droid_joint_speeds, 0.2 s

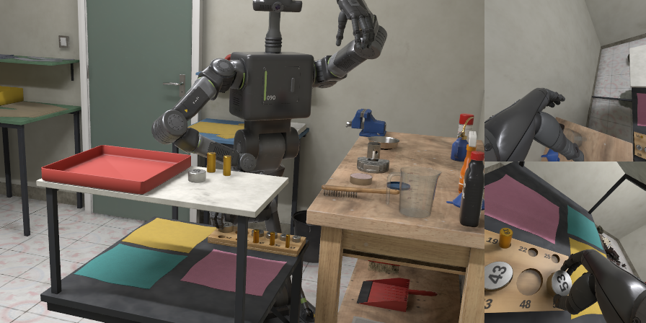R joints 48 51 -111 122 -161 99 -24, 245 -288 47, 0 0 -100, 43 -90 0, 45, tips 15 16 124, 24 76 125, 6 77 126, -10 43 56, -22 42 51. L joints 114 1 -56 62 61 -112 50, 505 -10 680, 0 0 -100, -100 0 0, 96, tips 15 12 123, 21 -106 124, 4 -106 125, -13 -107 122, -28 -104 102. Torso joints 393. Base. Camera 2014 -1050 767, -88 41 -25, 41 91 3

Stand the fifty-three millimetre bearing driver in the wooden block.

[-0.01, -0.02, 0.00, -0.04, -0.01, -0.02, 0.01, 0.68, 0.000, 0.000, 0.000, 0.000, 0.000, 0.000, 0.000, 0.000, 0.000, 0.000, 0.000, 0.000, 0.000, 0.000, 0.000, 0.00, 0.00, 0.00, 0.00, 0.00, 0.00, 0.00, 0.00, 0.000, 0.000, 0.000, 0.000, 0.000, 0.000, 0.000, 0.000, 0.000, 0.000, 0.000, 0.000, 0.000, 0.000, 0.000, 0.000, 0.000, 0.000, 0.00]
